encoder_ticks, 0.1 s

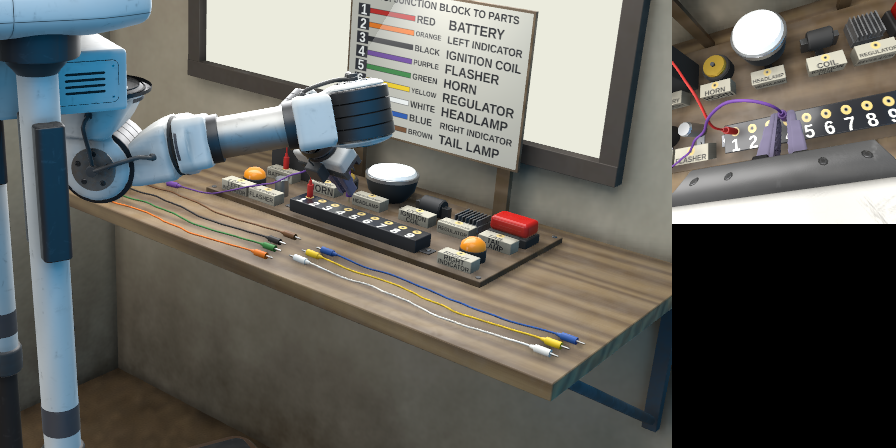R joints 36 104 -101 118 56 -58 77, 775 212 86, 61 23 -76, 35 -94 0, 10. Torso joints 627. Base. Camera -218 -1372 727, 49 80 -36, 86 -51 5
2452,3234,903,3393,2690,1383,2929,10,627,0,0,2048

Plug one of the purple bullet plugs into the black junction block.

2452,3228,897,3392,2681,1385,2930,0,627,0,0,2048
